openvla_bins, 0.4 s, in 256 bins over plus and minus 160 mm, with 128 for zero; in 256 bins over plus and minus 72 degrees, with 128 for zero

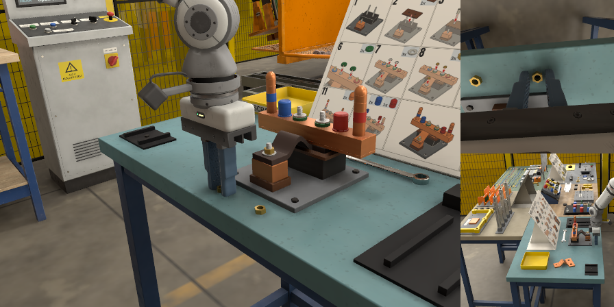R -12 43 602, 7 93 36, -61 -24 75, 21. Base. Camera 1120, -6 -93 -36

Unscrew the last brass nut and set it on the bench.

128 109 120 131 174 146 35 128 128 128
